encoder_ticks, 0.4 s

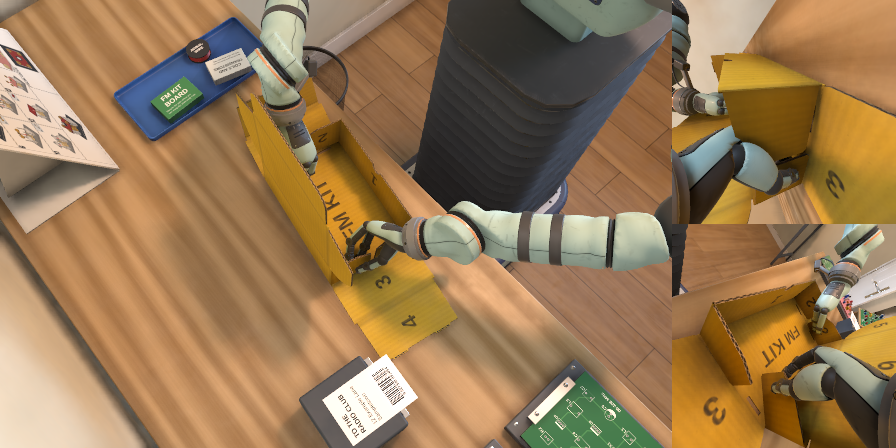R joints 55 32 -43 81 88 -87 -18, 546 -100 48, 20 -24 -95, 12 97 -22, 0, tips 17 44 103, 17 57 104, 3 45 108. L joints 63 50 -79 90 55 -17 -34, 577 104 26, 74 -2 -67, 7 100 4, 0, tips 13 -31 103, 18 -42 105, 4 -44 104. Torso joints 286. Base. Camera 815 345 979, -25 -31 -92, -76 65 -1
2673,2411,1563,2975,3049,1058,1845,0,17,44,103,17,57,104,3,45,108,2760,2613,1152,3067,2674,1855,1667,0,13,-31,103,18,-42,105,4,-44,104,286,0,0,2048

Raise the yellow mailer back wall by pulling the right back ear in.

2675,2410,1562,2972,3050,1057,1845,0,14,64,93,17,55,103,5,27,99,2744,2611,1165,3066,2652,1857,1665,0,16,-55,92,15,-24,96,4,-38,101,286,0,0,2048
